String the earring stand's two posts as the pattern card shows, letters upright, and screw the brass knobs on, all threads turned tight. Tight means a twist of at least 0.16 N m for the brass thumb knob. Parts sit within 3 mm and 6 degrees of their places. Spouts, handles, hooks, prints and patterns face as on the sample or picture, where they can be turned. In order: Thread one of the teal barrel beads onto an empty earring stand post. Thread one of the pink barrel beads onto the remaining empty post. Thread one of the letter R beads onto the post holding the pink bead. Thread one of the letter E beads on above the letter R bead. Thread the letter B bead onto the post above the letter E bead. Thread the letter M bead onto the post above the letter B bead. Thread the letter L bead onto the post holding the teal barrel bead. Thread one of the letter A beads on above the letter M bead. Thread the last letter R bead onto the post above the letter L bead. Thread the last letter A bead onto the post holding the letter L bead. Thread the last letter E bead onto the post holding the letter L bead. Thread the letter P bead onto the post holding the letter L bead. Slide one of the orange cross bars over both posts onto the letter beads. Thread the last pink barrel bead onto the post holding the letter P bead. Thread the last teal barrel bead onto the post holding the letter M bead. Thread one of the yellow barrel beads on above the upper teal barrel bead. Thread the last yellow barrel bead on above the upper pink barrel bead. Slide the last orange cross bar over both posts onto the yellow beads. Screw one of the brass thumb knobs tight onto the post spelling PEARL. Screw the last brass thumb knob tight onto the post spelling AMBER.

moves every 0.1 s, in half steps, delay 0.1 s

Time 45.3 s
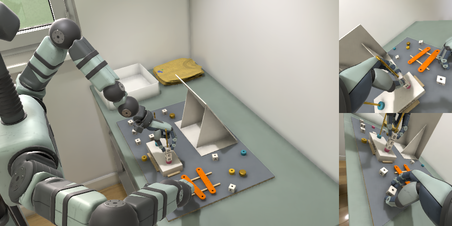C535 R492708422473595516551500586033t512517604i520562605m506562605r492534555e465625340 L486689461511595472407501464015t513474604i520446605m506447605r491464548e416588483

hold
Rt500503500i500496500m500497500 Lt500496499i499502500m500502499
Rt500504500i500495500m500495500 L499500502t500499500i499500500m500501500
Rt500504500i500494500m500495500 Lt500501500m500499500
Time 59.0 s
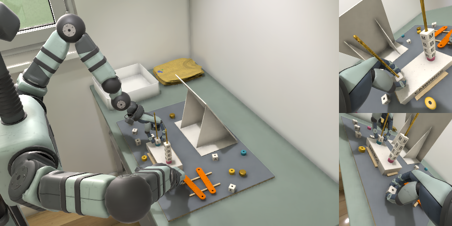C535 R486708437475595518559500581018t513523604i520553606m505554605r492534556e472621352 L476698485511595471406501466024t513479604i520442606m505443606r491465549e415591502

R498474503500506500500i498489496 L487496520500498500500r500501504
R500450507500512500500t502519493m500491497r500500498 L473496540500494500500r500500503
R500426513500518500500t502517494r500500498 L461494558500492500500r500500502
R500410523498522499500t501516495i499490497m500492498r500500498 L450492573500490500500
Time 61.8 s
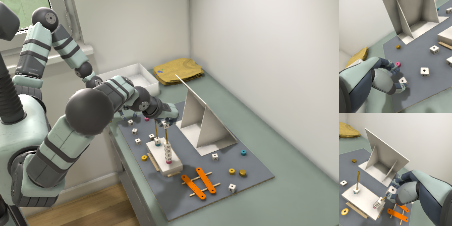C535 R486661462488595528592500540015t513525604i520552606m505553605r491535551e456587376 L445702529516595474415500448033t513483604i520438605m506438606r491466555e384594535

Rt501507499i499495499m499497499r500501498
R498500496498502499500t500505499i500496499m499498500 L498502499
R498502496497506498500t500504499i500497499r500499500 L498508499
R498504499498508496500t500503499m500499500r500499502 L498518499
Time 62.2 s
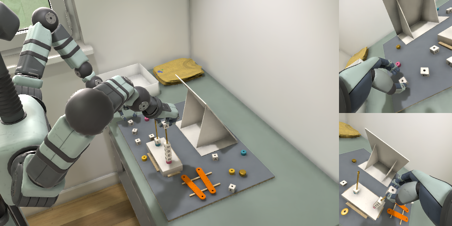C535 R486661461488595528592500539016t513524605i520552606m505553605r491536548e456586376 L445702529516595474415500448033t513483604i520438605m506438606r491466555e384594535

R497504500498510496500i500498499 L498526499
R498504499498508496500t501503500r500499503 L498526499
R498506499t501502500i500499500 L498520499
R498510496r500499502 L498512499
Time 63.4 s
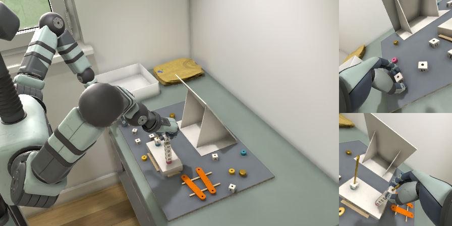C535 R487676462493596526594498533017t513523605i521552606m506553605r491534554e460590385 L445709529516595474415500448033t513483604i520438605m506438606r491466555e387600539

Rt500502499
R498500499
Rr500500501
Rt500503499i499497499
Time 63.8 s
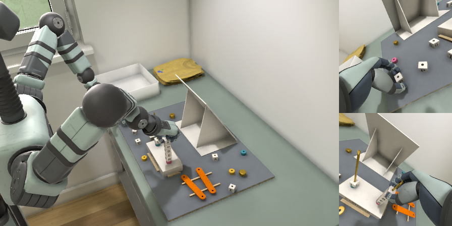C535 R486678462493596526594498533017t513523604i521552606m505554605r491534554e461590386 L445709529516595474415500448033t513483604i520438605m506438606r491466555e387600539

R500500497t500502500i500499500 Lt500496500i500504500m500505499
Rt500500501i500501500m500500501r500500499 Lt500495500i500505500m500506499
Rt500499500m500501500r500500499 Lt500495500i500506500m500506500
Ri500501500m500501500 Lt500496500i500506500m500505500
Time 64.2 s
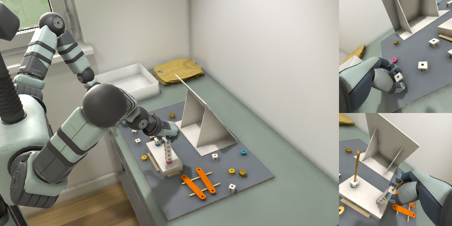C535 R486679461493596526594498533018t513523605i520553606m505554605r491534554e461591386 L445709529516595474415500448027t513481604i520441605m505442605r491466555e387600539

Rt500499500i500501500m500502500 Lt500496500
Rt500498500i500502500m500502500 Lt500496499i500503499m500502499
Rt500495500i500506500m500505500 Lt501485495i499508497m499507497r500500498
Rt500494500i500509500m500506500r500500501 Lt502478492i498511496m499511495
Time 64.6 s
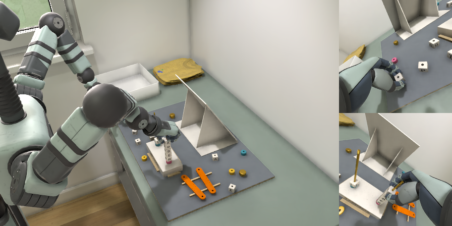C535 R487679461493596526594498533021t513522605i520554606m505556605r491534554e461591386 L445709529516595474415500448017t513476604i520446605m505446605r491466555e387600539

R500500493t500496500i500507500m500505500 L500492497t502479492i498511496r500500497
R505500484500502500500m500503500r500500502 L500482497t502479492
R519500474502508501500 L503468490t502480493m500510496r500500498
R541504468502514501500 L510450480t502481493i499510497r500500498
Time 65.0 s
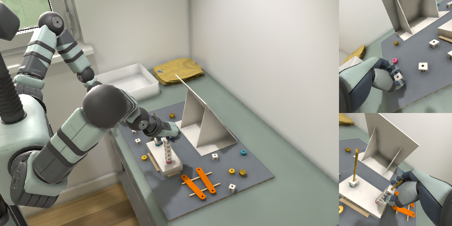C535 R487679460493596526595498533033t513517605i520562606m505562605r491534555e461591385 L445707529516595474415500448014t513474604i519447605m505448604r491466552e386599538

R561514478503518502500 L520436467499500502500t502483494i499509497m500508497r500500498
R577526500503522502500 L529428454t501486496i499507498m500507498r500500498
R583534520502520501500e536542542 L535426446t501489497i499506499m500505498r500499498
R582540531502518501500 L538428443t501491498i499504499r500499498
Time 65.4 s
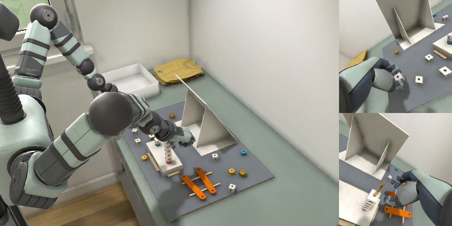C535 R500682457495596529598499520033t513517605i520563606m505562605r491534556e465595385 L450694523516595473415499448014t513474604i520447605m506447605r491466550e386587526

R578546536502514501500 L538432439500502500500t500493498m499504498r500499498
R575550534502508501500 L539434434500504500500t500495499i500502499m499502499
R567548528501504498500 L541434436500506500500t500496499r500499500
R559546522501504498500 L542436437500508500500
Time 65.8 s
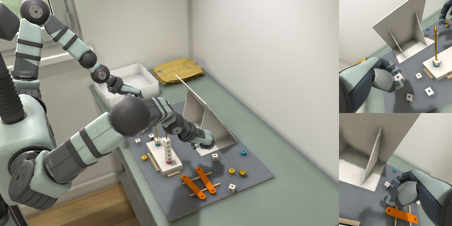C535 R517692465496595530600501510033t513517605i520563606m505562605r491534556e472606396 L458680510515595473414499449015t513475604i519447605m505447605r491465548e387577508

R542538517 L544438435500510500500t501492498i500504499m500504499
R526526509 L543442432500510500500t501490497i499505499
R513514502 L541448436498510499500t501489497m500505498r500500499
L537458440500512497500i499506499m500506498
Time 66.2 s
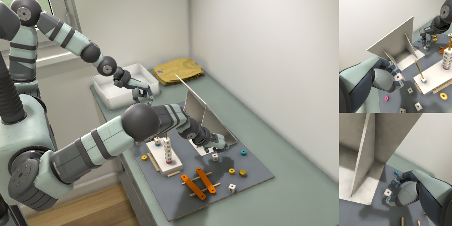C535 R528701469496595531600501508033t513517605i520563606m505562605r491534556e475615402 L468666496513595473411499454015t513475604i520447605m505447605r491464548e386573496

L530476453500510497500
L520494470500506500500t500491498i500505499
L511504486500504500500t500492498i500504499m500504499
Lt500494499i500503499m500503499
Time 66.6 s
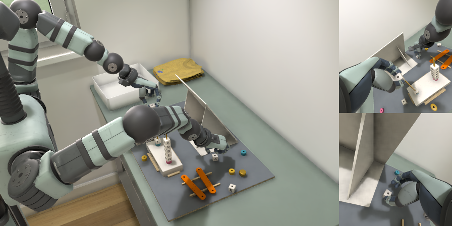C535 R528701469497595531600501508033t513517605i520563606m505562605r491534556e476616402 L475661486511595472408499460015t513475604i520448605m505448605r491464547e389573491

R497498500 Lt500496499i499502499m500502499r500500501
Lt500497499i499501499r500501502
Lm500501500r500501503
Lt500498500r500501503
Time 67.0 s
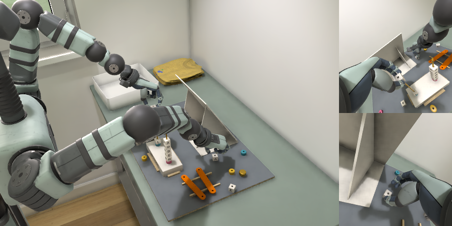C535 R528701469497595531600501508033t513517605i520563606m505562605r491534556e475616402 L476661485511595472408500461016t512476604i520448605m505447605r491464548e389573491

Lt501493499i500502500m500503499
Lt501490497i500504499m500505497r500500499
Lt501491498m500504498
Lt501494498i500504499
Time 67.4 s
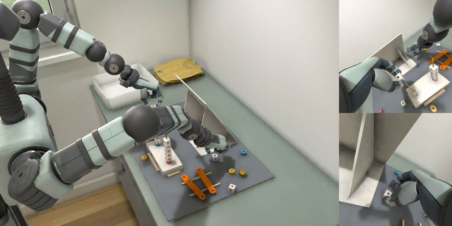C535 R528701469497595531600501508033t513517605i520563606m505562605r491534556e475616402 L476661486512595472408500461015t513475604i520447605m506447605r491465550e389573491

Lr500499499
R497498500 L497500500t500494499i499503500
hold
Lt501492498i499503499
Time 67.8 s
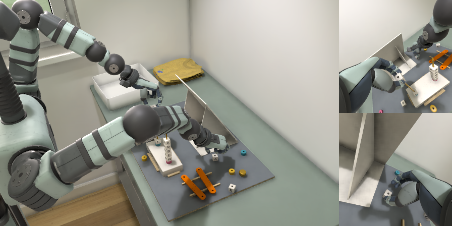C535 R528701469497595531600501508033t513517605i520563606m505562605r491534556e475616403 L476662486512595472408500461015t513476604i520448605m506448605r491464549e389573491

Lt501494499
Lt501495499i500502499m499502500r500500501
Lt500497500r500501502
R497504500 L498502499497502500500i500501500
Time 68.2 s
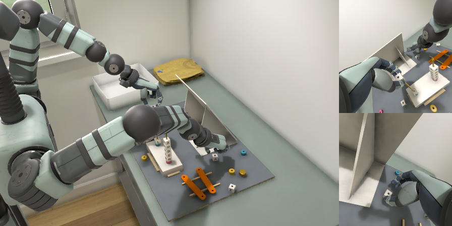C535 R528701470497595531600501508033t513517605i520563606m505562605r491534556e475616403 L476662486512595472408500461016t513476605i520448605m505448605r491464549e389573491

R497514500 L498504499t500497499m500502499r500501502
R500522500 L499508502497502500500t500497499m500501499r500501502
R500526500500498500500 L498510499t500498499r500500502
R498524499 L498512499m500501500r500500502
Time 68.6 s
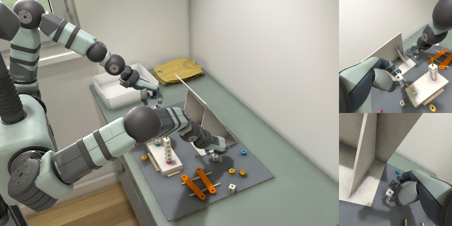C535 R528704470497595531600501508033t513517605i520563606m505562605r491534556e476618403 L476663486511595470407499462016t513477605i520447606m505448605r491466551e390574492

R498516499 L497518498
R498508499 L497536498
L498556499t500497500
L498576499
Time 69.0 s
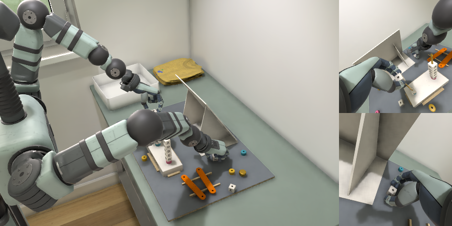C535 R528708470496595531600501509033t513517605i520563606m505562605r491534556e477620404 L476668486511595470407499463017t513477604i520447606m505447606r491466553e394575493

L498584499
L497582500t500498499
L497572500
L497550500r500500501
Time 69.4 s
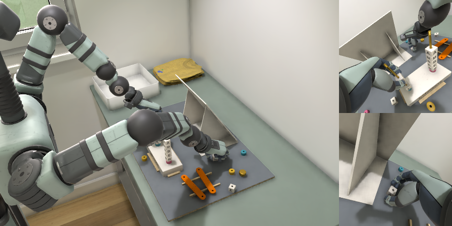C535 R528708470496595531600501509033t513517605i520563606m505562605r491534556e477620404 L476685485511595469407498463017t513477605i520447606m505447606r491466553e406582496

L498528499
L498512499t500497499
Lt500495499m500503499r500500499
Lt500494499i500502499r500500498
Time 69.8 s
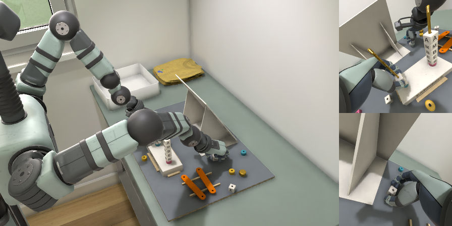C535 R528708470496595531600501509033t513517605i520563606m505562605r491534556e477620404 L476693485511595469407499463017t513477604i520447606m505447606r491466554e412587497

Lt501493499i500503499m500504498
Rt500503500i499496500m500498500 Lt500495499i500502499m500503499
Rt500506500i499493500m500495500 Lt500499500i500501500m500501500r500500501
Rt500506500m500495500 L498500499t500501499i500499500m500499500
